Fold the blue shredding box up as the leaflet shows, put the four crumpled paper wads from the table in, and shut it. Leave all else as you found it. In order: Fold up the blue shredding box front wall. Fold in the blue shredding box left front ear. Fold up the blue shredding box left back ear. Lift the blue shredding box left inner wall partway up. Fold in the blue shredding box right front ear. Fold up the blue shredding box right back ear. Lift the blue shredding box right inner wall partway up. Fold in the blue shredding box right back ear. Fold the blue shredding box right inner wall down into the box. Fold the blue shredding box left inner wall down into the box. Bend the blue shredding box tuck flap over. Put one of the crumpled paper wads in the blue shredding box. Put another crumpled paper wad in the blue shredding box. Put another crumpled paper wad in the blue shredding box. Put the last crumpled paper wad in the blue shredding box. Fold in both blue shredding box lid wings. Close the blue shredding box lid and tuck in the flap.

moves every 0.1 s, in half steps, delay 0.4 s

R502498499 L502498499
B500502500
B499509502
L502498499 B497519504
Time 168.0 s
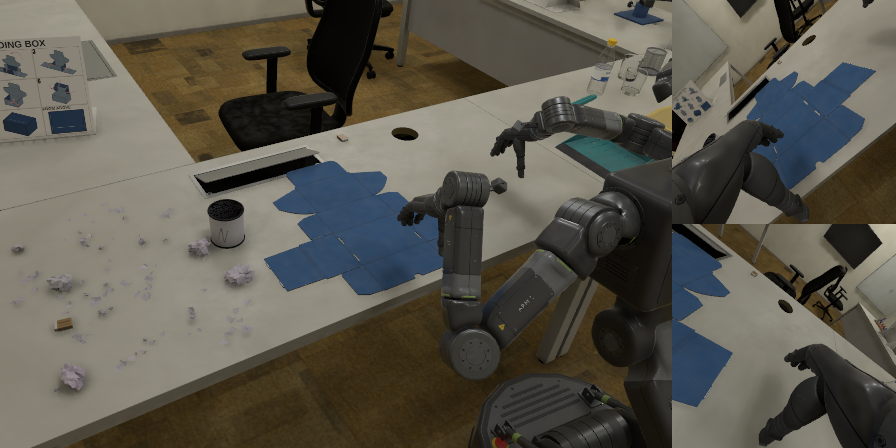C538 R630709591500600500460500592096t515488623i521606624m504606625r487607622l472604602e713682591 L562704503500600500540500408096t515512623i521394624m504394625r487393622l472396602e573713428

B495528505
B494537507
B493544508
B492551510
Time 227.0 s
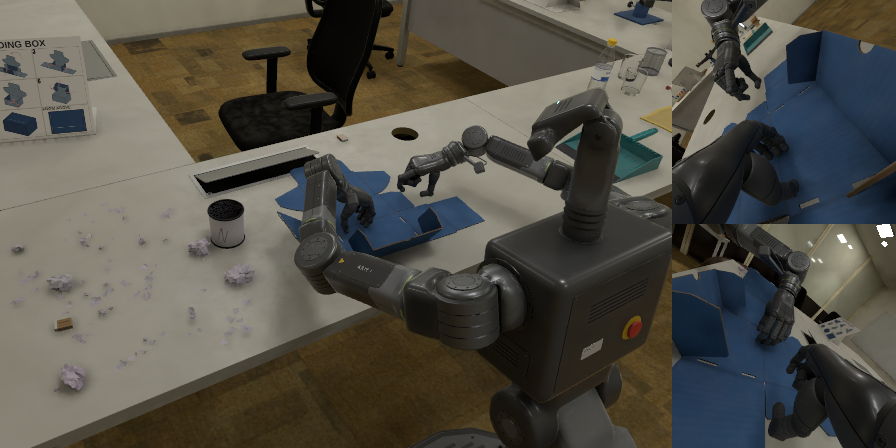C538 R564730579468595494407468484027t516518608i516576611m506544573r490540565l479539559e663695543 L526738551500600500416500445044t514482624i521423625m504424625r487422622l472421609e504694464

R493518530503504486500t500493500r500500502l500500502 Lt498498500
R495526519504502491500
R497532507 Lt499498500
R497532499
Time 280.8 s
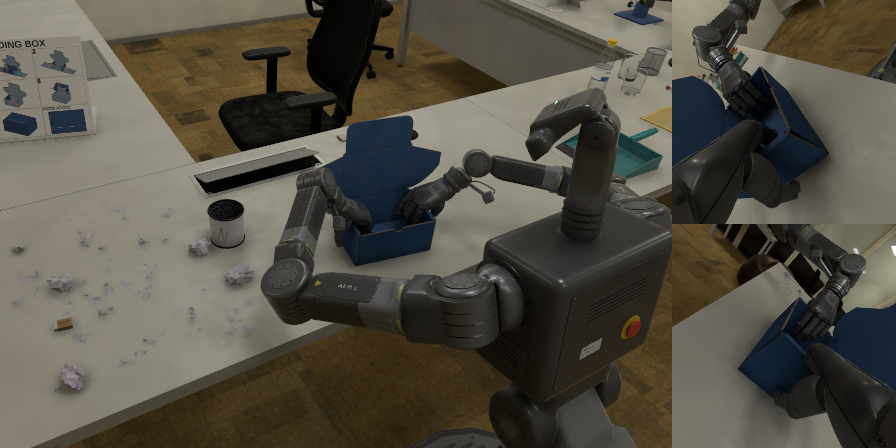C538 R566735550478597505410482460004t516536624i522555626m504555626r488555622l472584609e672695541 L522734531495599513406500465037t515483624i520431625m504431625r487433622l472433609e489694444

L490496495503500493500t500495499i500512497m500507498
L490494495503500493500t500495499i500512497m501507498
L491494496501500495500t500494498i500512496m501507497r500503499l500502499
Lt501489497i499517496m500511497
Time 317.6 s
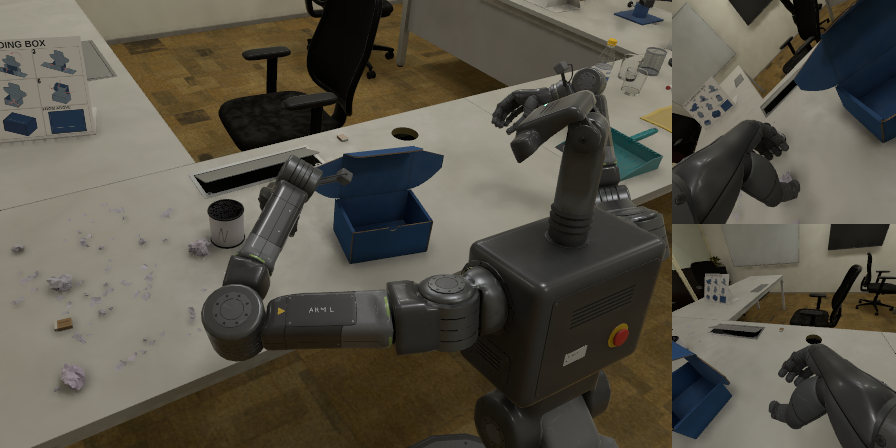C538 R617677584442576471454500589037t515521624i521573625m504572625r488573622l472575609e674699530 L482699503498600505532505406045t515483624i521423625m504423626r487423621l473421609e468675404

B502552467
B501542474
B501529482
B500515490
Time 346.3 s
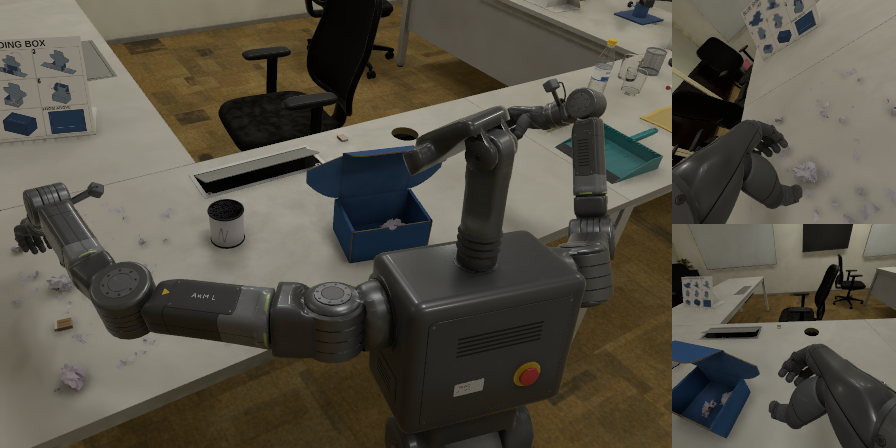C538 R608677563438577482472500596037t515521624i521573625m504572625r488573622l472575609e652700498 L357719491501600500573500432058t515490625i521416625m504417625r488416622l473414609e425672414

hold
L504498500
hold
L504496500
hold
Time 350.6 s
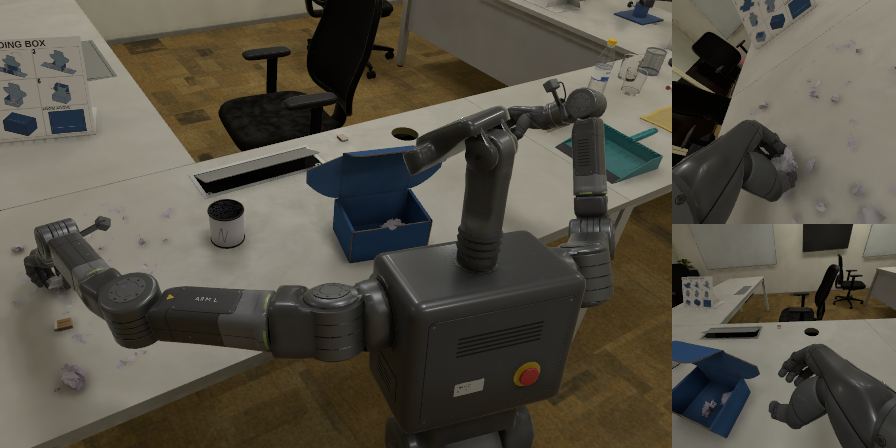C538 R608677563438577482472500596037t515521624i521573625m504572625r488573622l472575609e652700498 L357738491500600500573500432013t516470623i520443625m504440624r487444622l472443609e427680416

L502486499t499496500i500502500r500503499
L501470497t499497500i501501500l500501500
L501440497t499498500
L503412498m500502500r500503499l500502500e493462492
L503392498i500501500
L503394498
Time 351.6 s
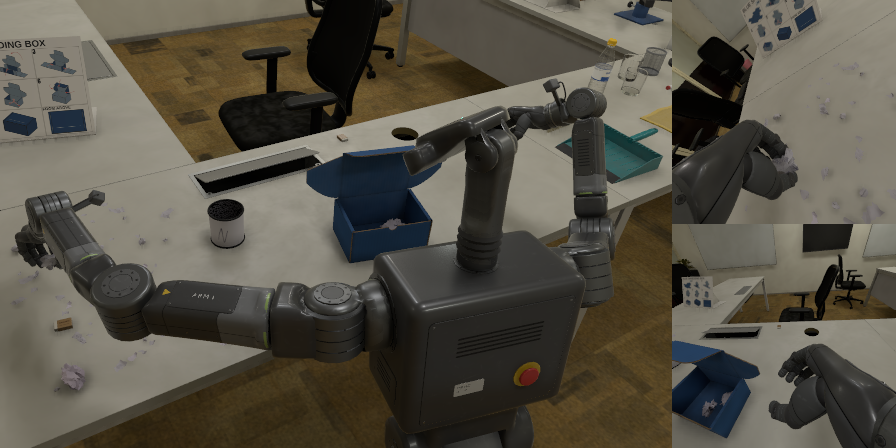C538 R608677563438577482472500596037t515521624i521573625m504572625r488573622l472575609e652700498 L357719491500600501573501432013t516471625i521444625m504443625r487447622l472447609e425673414

Li500502500l501501500
hold
L525496503500502500500
L568492512501506502500r500503499
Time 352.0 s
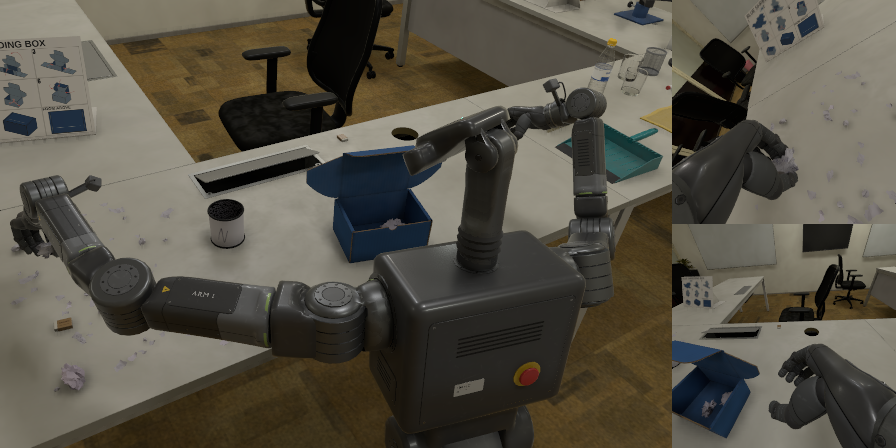C538 R608677563438577482472500596037t515521624i521573625m504572625r488573622l472575609e652700498 L357713491500600500573500432013t516472625i521444625m503443626r487448623l472447609e425671414

L603490519504508502500
L615490519504508502500
L616490521504508502500
L614490522505510501500
L612490523504510500500
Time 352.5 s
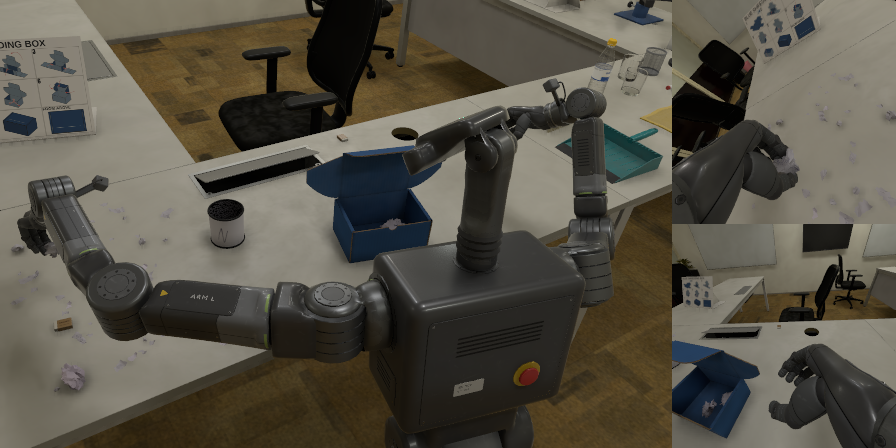C538 R608677563438577482472500596037t515521624i521573625m504572625r488573622l472575609e652700498 L363713492500600500572501430013t516472625i521444626m504443626r487448623l473448609e425671410

L611490521503508501500
L613490520503508501500
L613492520503510501500e500494507
L611492521503510501500
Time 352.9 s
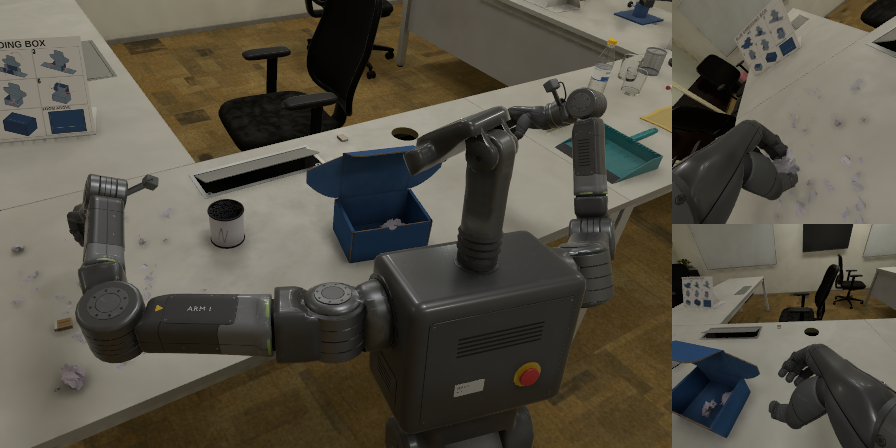C538 R608677563438577482472500596037t515521624i521573625m504572625r488573622l472575609e652700498 L387711497497600504567505426013t516472625i521445626m504444626r487449622l473448609e424671400

L611490521504508502500
L611492521504508502500
L611490521505510501500
L610490520503510501500
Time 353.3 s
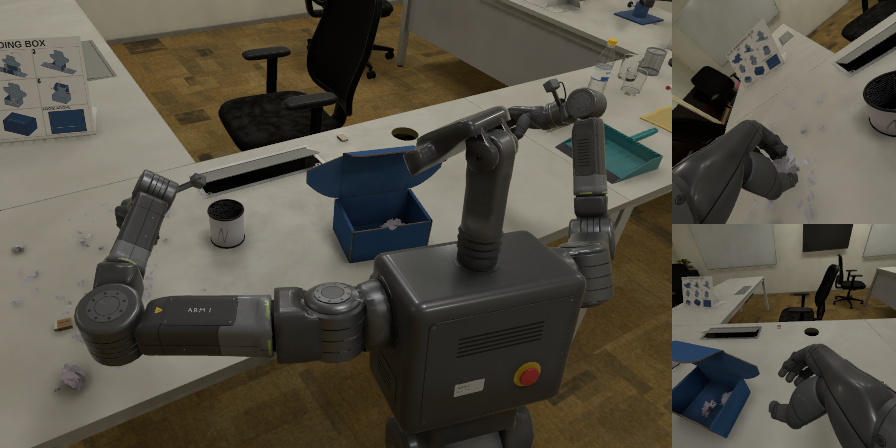C538 R608677563438577482472500596037t515521624i521573625m504572625r488573622l472575609e652699498 L410710501496600506562507422013t516472625i521445626m504444626r487449622l473448609e424671400

L612492519503508501500e505502555
L610492520504508502500
L611490521504510502500
L611492521503510501500
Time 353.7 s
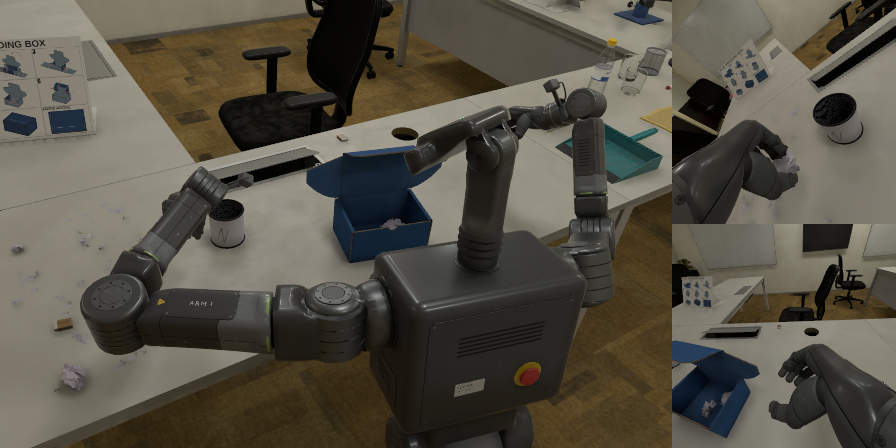C538 R608677563438577482472500596037t515521624i521573625m504572625r488573622l472575609e652699498 L433708506495599510557511419013t516472625i521445626m504444626r487449622l473448609e425671406

L611492521503508501500
L609492518503508501500e532500588
L610490520504510502500e537496588
L610490520504510502500e545498590
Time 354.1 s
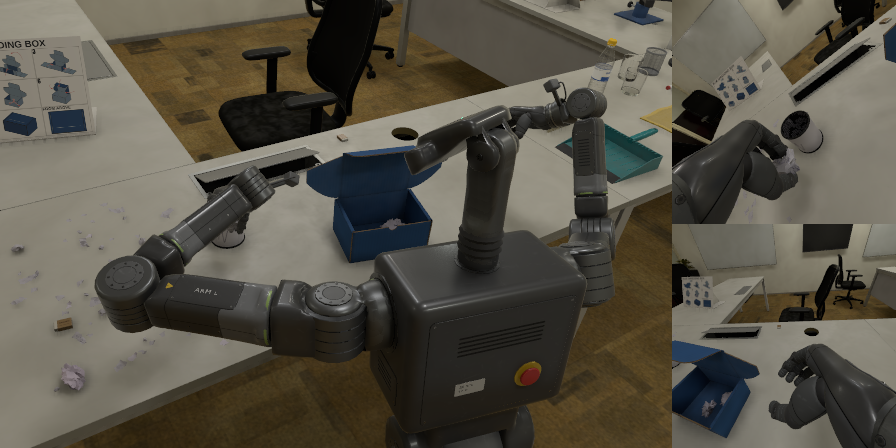C538 R608677563438577482472500596037t515521624i521573625m504572625r488573622l472575609e652699498 L457707511494599512552514416013t516472625i521444626m504444626r487449622l473448609e426672419

L610490520504508502500e553502592
L610494522505508501500e561502589
L609496525505510501500e568502585
L606498529507510503500e572502580
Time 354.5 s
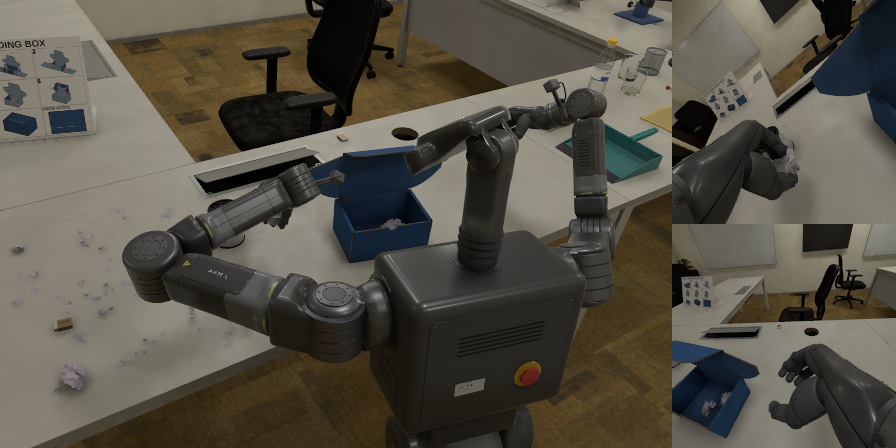C538 R608677563438576482472500596037t515521624i521573625m504572625r488573622l472575609e652700498 L480706516494599515546516413013t516472625i521444626m504444626r487449622l473448609e433673437

L604500533507510503500e578502574
L603500535508510502500e583502567
L604502537509510504500e586500560
L602506536508510505500e587502555
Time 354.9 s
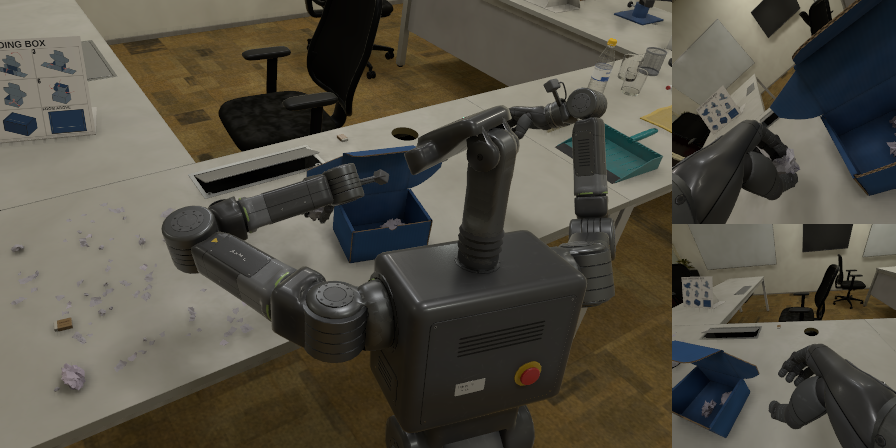C538 R608677563438576482472500596037t515521624i521573625m504572625r488573622l472575609e652699498 L504704521493598519540520411013t516472625i521444626m504444626r487449622l473448609e445673456

L601506539507510503500e590502548
L582518542500508500500e575508534
L551538549488504496500e555516521
L518560550476502491500e534526510
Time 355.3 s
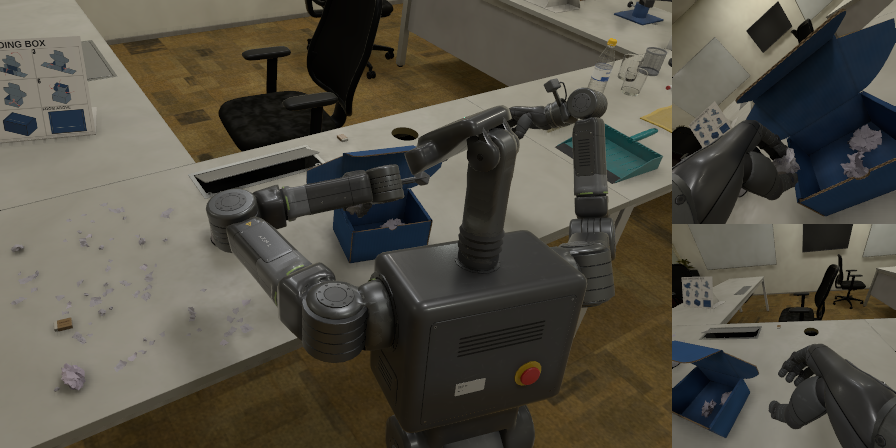C538 R608677563438576482472500596037t515521624i521573625m504572625r488573622l472575609e652699498 L526705529492597524533525409013t516472625i521444626m504444626r487449622l473448609e462673471

L497570542472502489500
L489574528473502491500
L492574514477500493500
L496564505485500495500
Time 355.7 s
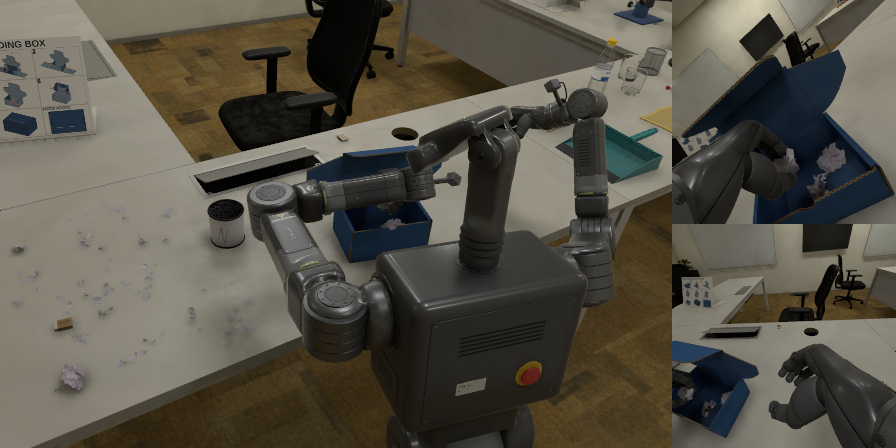C538 R608677563438576482472500596037t515521624i521573625m504572625r488573622l472575609e652699498 L543710538492597523528524407013t516472625i521444626m504444626r487449622l473448609e478675478

L497554499493500497500
L496538498
L496518498
hold
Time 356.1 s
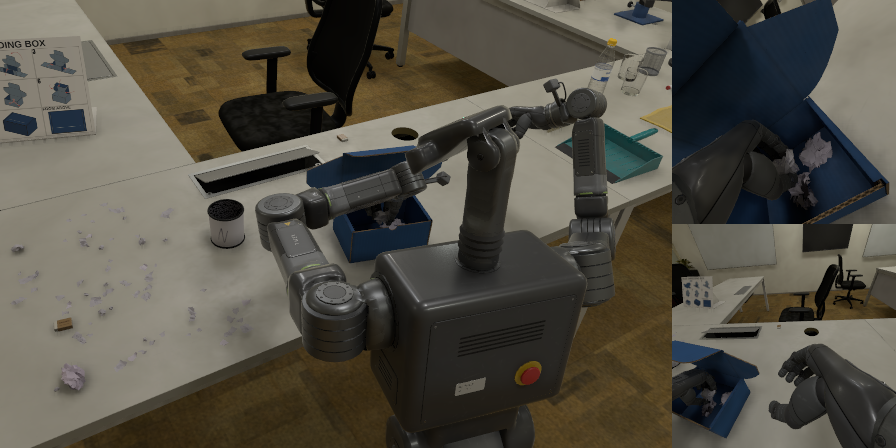C538 R608677563438576482472500596037t515521624i521573625m504572625r488573622l472575609e652700498 L543726545499600503528504404013t516472625i521444626m504444626r487449622l473448609e482682478

L499496498500500500500
hold
Lt499498500i500499500m500499500r500498500l499498501
L499494498t499506500i500488501m500488501r500491500l498489502
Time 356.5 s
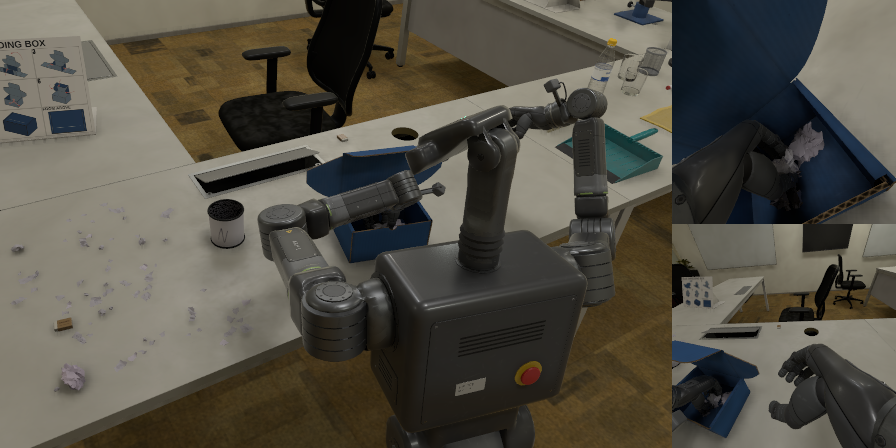C538 R608677563438576482472500596037t515521624i521573625m504572625r488573622l472575609e652700498 L543734545500600500528500404013t516472625i521444626m504444626r487449622l473448609e482687478

Lt499514500i500481501m500480501r499474501l498475501
L499494498t499517500i500479500m501477500r500472500l500471499e501490502
L499494498t500512499i500483499r501480499
L498492497m500492499r501490498l502489498
L499470494504500500500m500497499
L500430493511500503500
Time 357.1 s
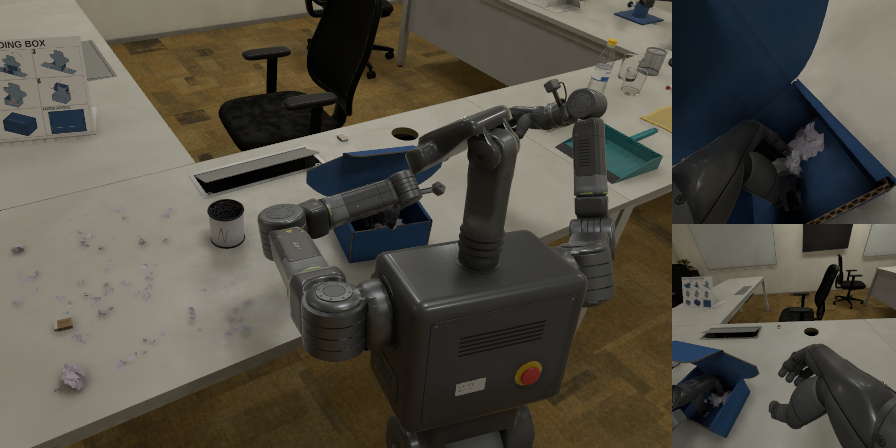C538 R608677563438576482472500596037t515521624i521573625m504572625r488573622l472575609e652700498 L543734545500600500528500404030t515478625i521434627m503433626r487438623l471437611e483687478

L502402485523500507500r500499500
L508398467531500509500e489454505
L497412453531502509500e476458498
L472430442526506508500
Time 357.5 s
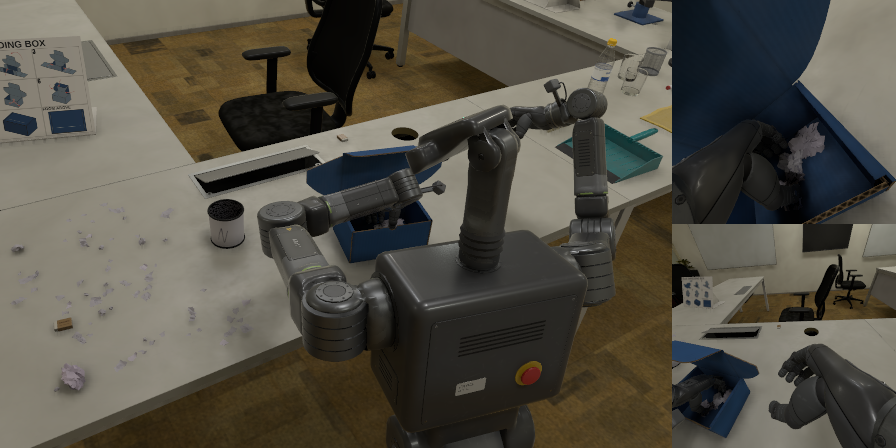C538 R608677563438576482472500596037t515521624i521573625m504572625r488573622l472575609e652699498 L543731544500600501528501404057t515489624i521417626m504417626r487417622l472415609e482685478

L437452442516510507500
L408474448502514503500
L394490457492518502500e391492433
L390494457488518500500e389490418
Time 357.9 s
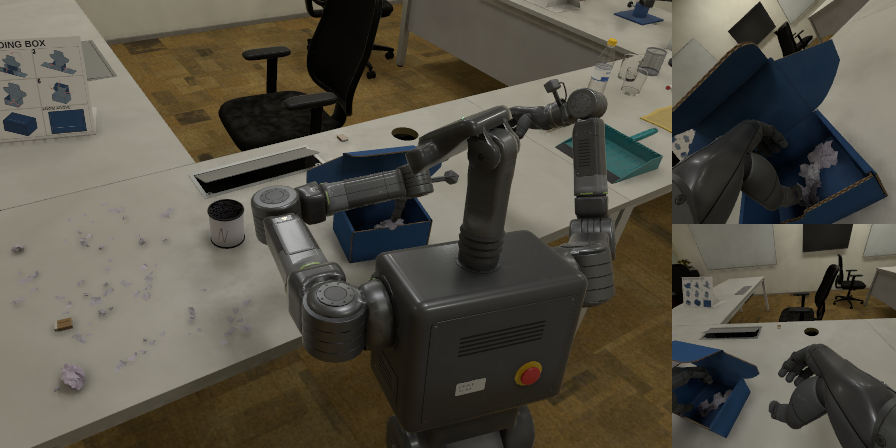C538 R608677563438576482472500596037t515521624i521573625m504572625r488573622l472575609e652700498 L544712539494598521527521406058t515490624i521417626m504417625r487416622l473415609e478676478

L393492455490518499500e397492408
L394494452491518501500e403494398
L396498448493516500500e415494390
L399498442493516500500
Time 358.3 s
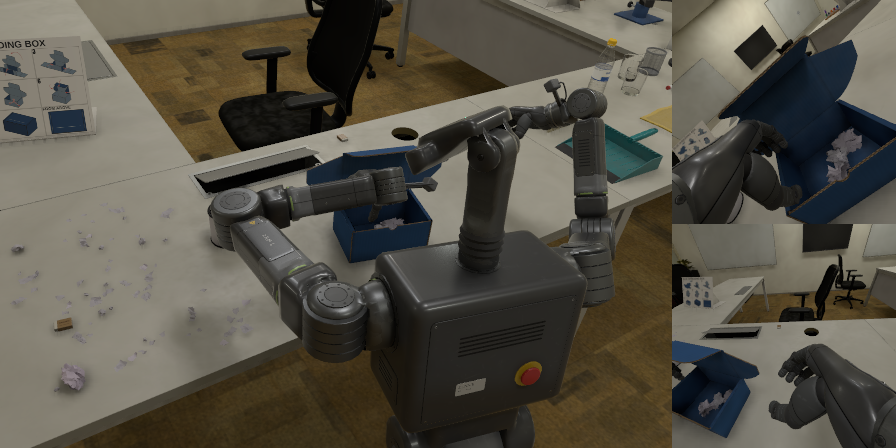C538 R608677563438576482472500596037t515521624i521573625m504572625r488573622l472575609e652700498 L527705529494596526517527405058t515490624i521417626m504417625r487416622l473415609e459673468

L404500434494516501500
L406502431494516501500
L405502429496516500500
L408502430496516500500
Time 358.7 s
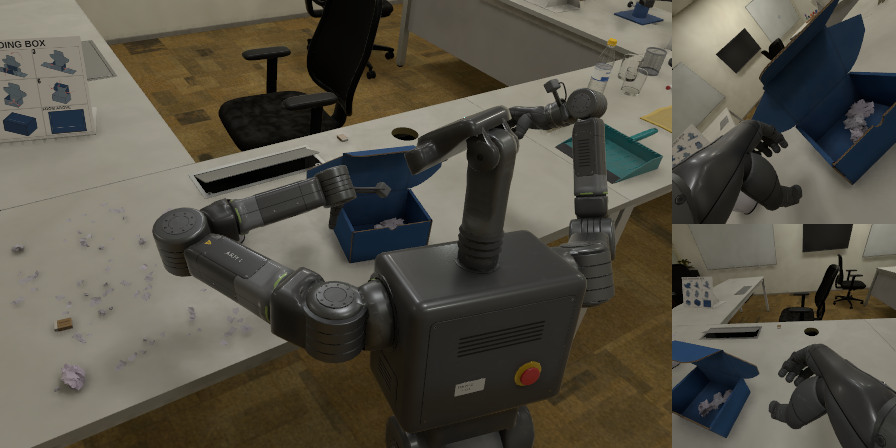C538 R608677563438576482472500596037t515521624i521573625m504572625r488573622l472575609e652700498 L505704519497598521505521402058t515490624i521417626m504417625r487416622l473415609e438672447

L410504428496516500500
L410504428496514500500
L407504428494514501500
L408502430494516501500
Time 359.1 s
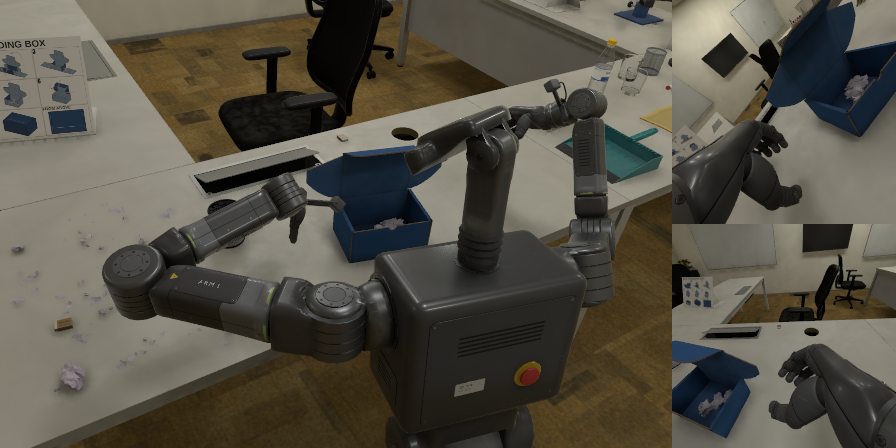C538 R608677563438576482472500596037t515521624i521573625m504572625r488573622l472575609e652700498 L485705505498599517493517402058t515490624i521417626m504417625r487416622l473415609e426671419

L410502428497516502500
L410504428497516502500
L411504427494516501500e526492423
L410504428494518501500e525500441
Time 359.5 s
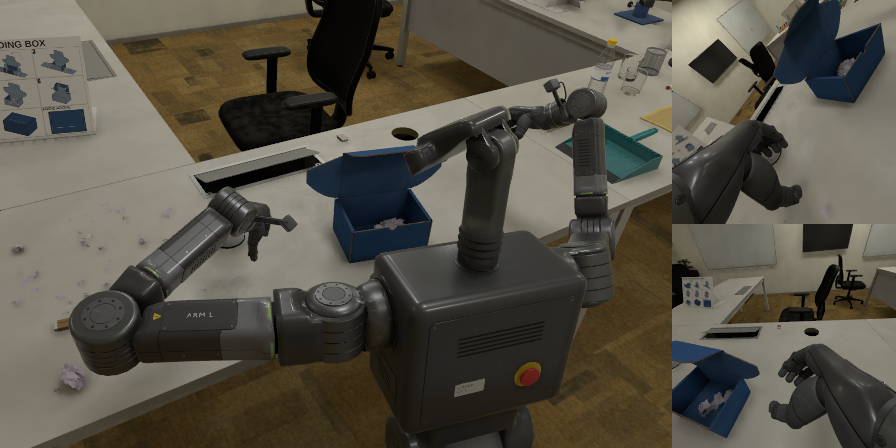C538 R608677563438576482472500596037t515521624i521573625m504572625r488573622l472575609e652700498 L466706490500599514482514403058t515490624i521417626m504417625r487416622l473415609e425668391

L411502430496518500500e523502449
L412504429494516501500e520498460
L412504429495516503500e516500469
L410504428495516503500e511504479
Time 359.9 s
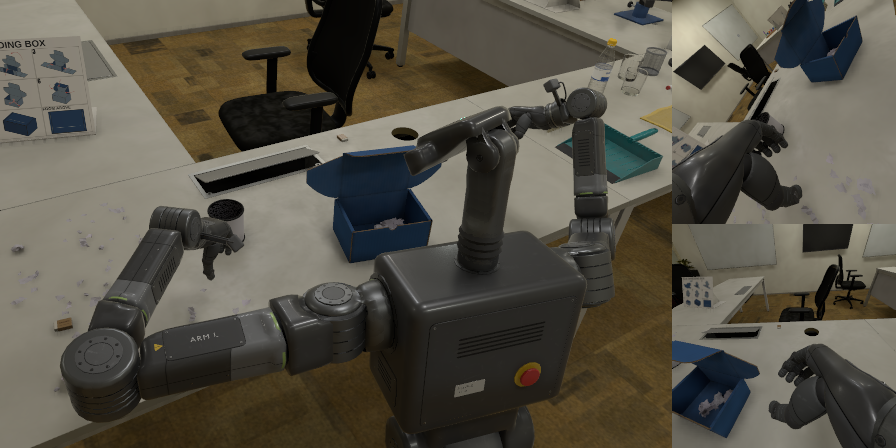C538 R608677563438576482472500596037t515521624i521573625m504572625r488573622l472575609e652699498 L447707475500599511471510405058t515490624i521417626m504417625r487416622l473415609e430665371

L410502428496516500500
L411504427494518501500
L411504427494518501500
L412502432495516503500
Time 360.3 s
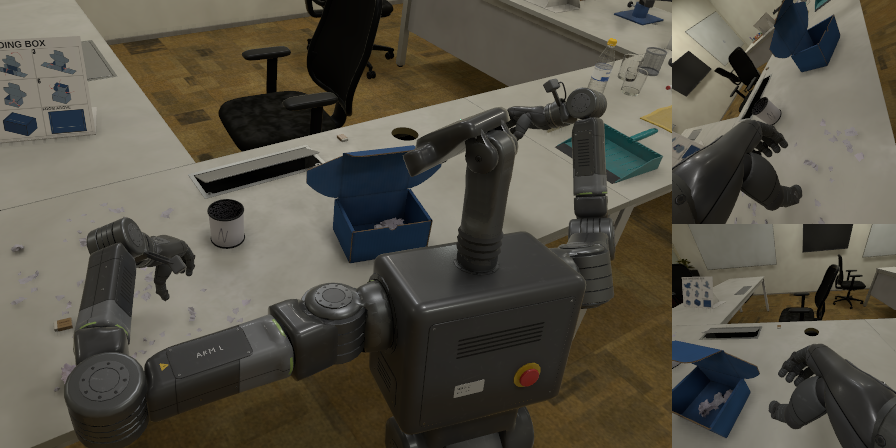C538 R608677563438576482472500596037t515521624i521573625m504572625r488573622l472575609e652700498 L428709461501600507460507409058t515490624i521417626m504417625r487416622l473415609e435665362

L412504432495516503500
L411506430494516501500
L422522437494514501500
L441552454497510502500
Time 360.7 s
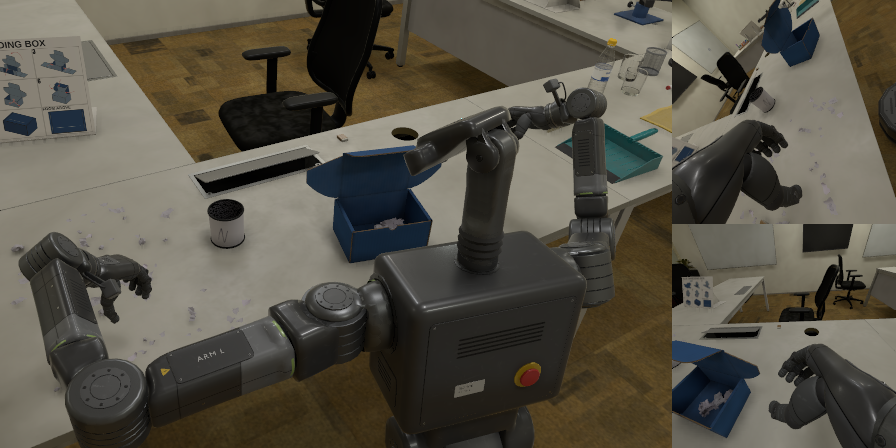C538 R608677563438577482472500596037t515521624i521573625m504572625r488573622l472575609e652699498 L408709445501600504449504414058t515490624i521417626m504417625r487416622l473415609e435666361

L463556471497506502500
L484530486
hold
hold
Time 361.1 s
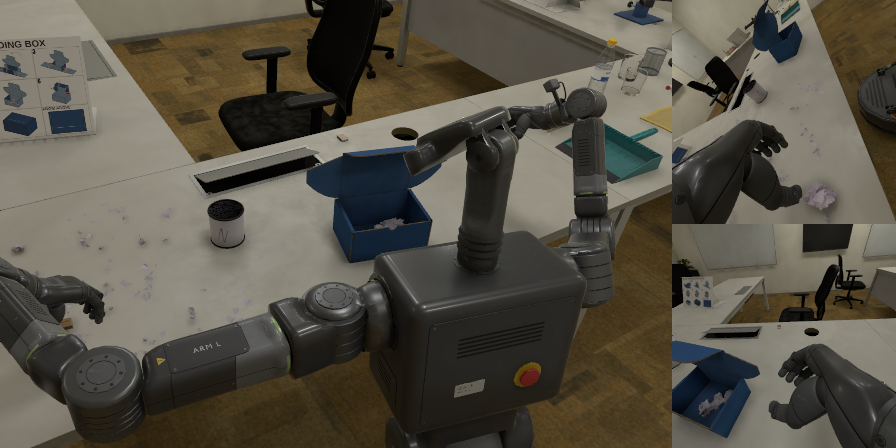C538 R608677563438577482472500596037t515521624i521573625m504572625r488573622l472575609e652699498 L390712431501600502440502420058t515490624i521417626m504417625r487416622l473415609e432666367

hold
L503520501t500505500i500495500m500495500r500495500l500497500
L503542501t500510500i500489500m500489500r500489500l500493499
L502548499t500514500i500486500m500486500r500486500l500491497
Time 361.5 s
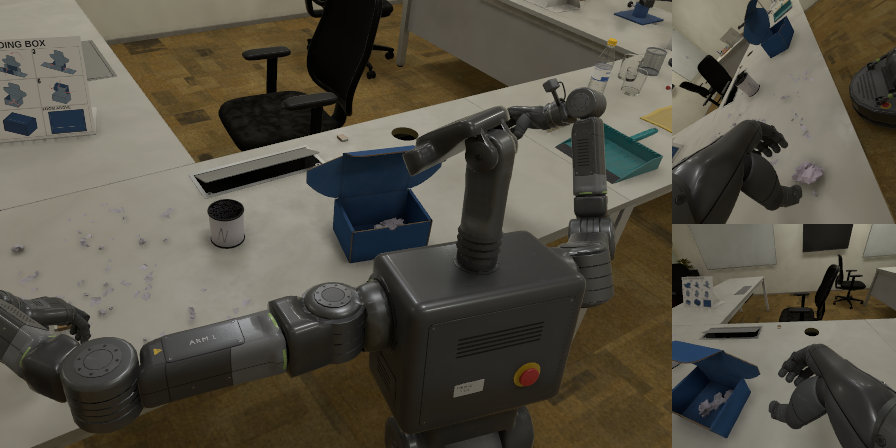C538 R608677563438577482472500596037t515521624i521573625m504572625r488573622l472575609e652699498 L385720427501600500438500421058t515490624i521417626m504417625r487416622l473415609e431666370

L500542500l500492497
L503538501l500494497
L502532499
L502518499
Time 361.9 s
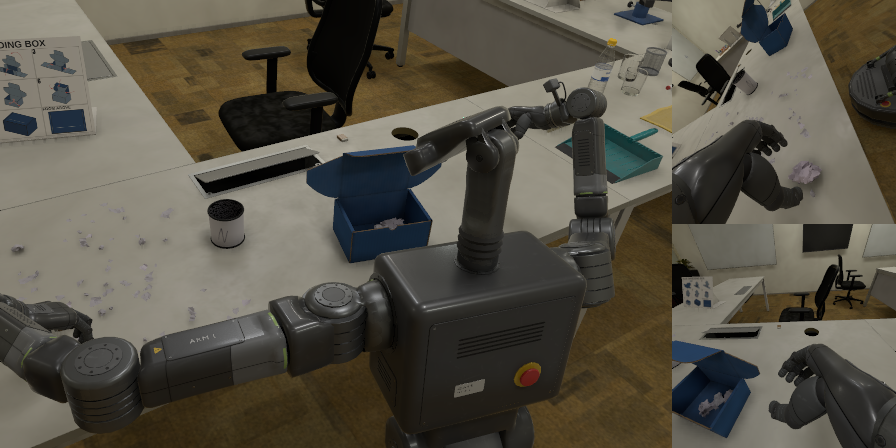C538 R608677563438577482472500596037t515521624i521573625m504572625r488573622l472575609e652699498 L385724427500600500438500421068t515494624i521412626m504412625r487411622l472411609e431666370

hold
hold
hold
L502512499t500496500i500502500m500503500r500503500l499503502
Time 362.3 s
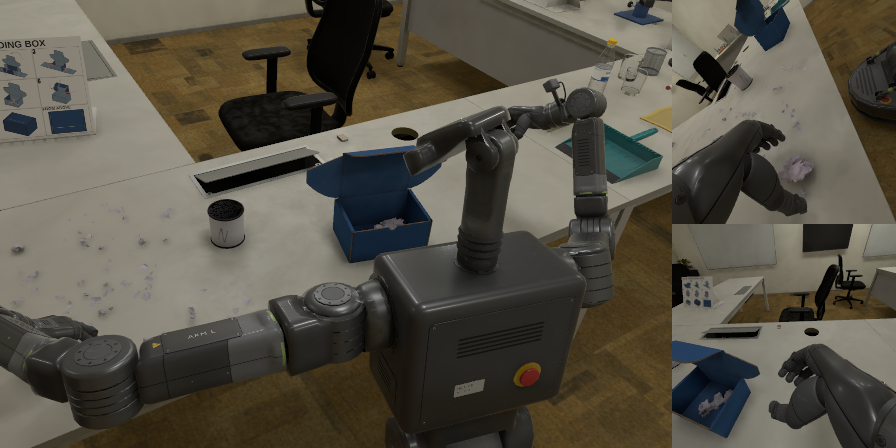C538 R608677563438577482472500596037t515521624i521573625m504572625r488573622l472575609e652699498 L385733428500600500438500421088t515505624i521402626m504402625r487402622l473404607e430667372

L502524499t500490500i500508500m500509500r500508500l500509503
L502522499t500487500i500511500m500512500r500512500l500512502
L500510500t500487500i500510499m500512500r500512500l500511501
L502502499t500487500i500511500m500512500r500512500l500511500
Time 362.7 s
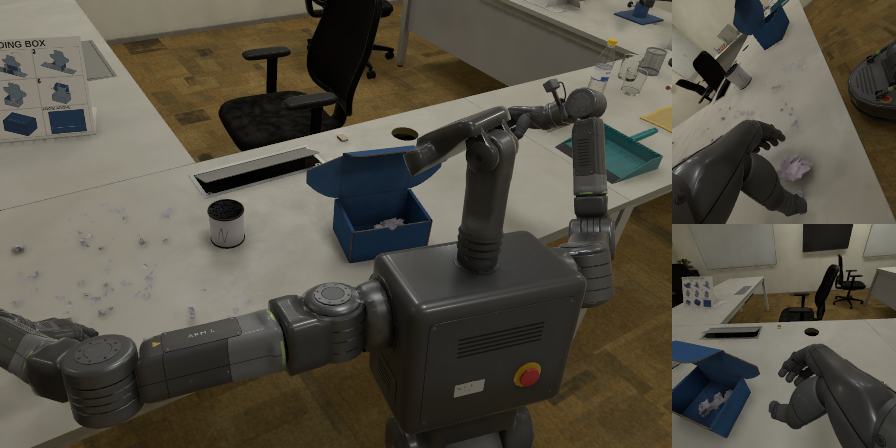C538 R608677563438577482472500596037t515521624i521573625m504572625r488573622l472575609e652699498 L385734428500600500438500421088t515505624i521402626m504402625r487402622l473405607e430667372

Lt500488500i500512500m500512500r500512500l500511500
Lt500490500i500512500m500512500r500512500l500511500
Lt500491500i500512500m500512500r500512500l500511500
Lt500491500i500512500m500512500r500512500l500505500
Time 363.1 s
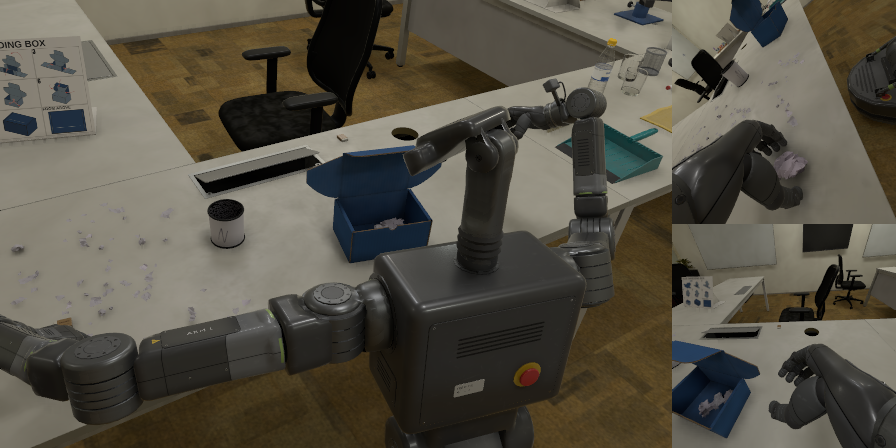C538 R608677563438577482472500596037t515521624i521573625m504572625r488573622l472575609e652699498 L385738428500600500438500421060t515490624i521414625m504415625r487415622l473419609e429667373

Lt500491500i500508500m500505500r500505500l500504500
Lt500497500i500506500m500505500r500505500
Lt500497500
Lt500499500m500501500r500505500l500503500
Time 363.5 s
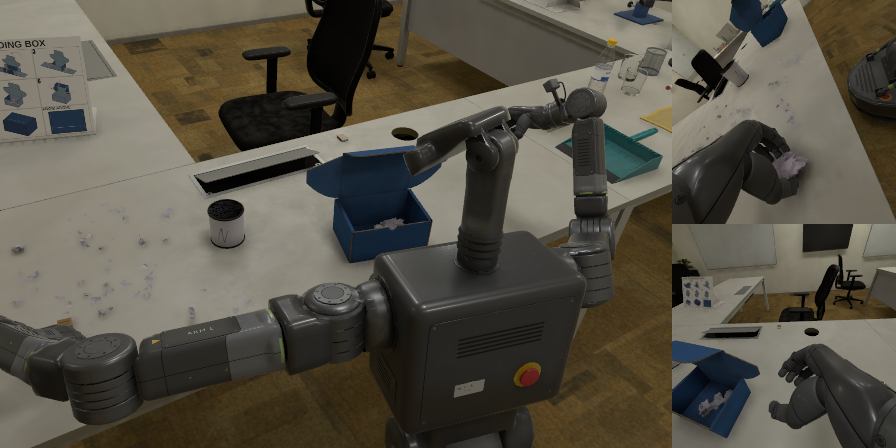C538 R608677563438577482472500596037t515521624i521573625m504572625r488573622l472575609e652699498 L385738427500600500438500421032t515477624i521430626m504431625r487430622l473433609e429667373

Lt500494499i499504499m500501500r500506500l500505500
Lt501489497i499506498m500503499l500505500
Lt501489497i500507498r500504500l500504500
Lm500503499
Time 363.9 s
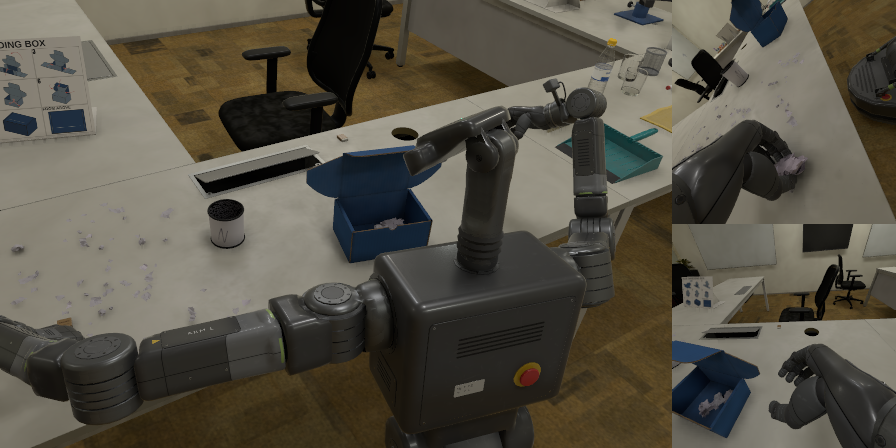C538 R608677563438577482472500596037t515521624i521573625m504572625r488573622l472575609e652699498 L385738427500600500438500421020t515472624i521437626m504437625r487437622l472435609e429667373

Li500505499
Lt500496499
Lt500498500l500501500
Lt500500501i500502500r500501500
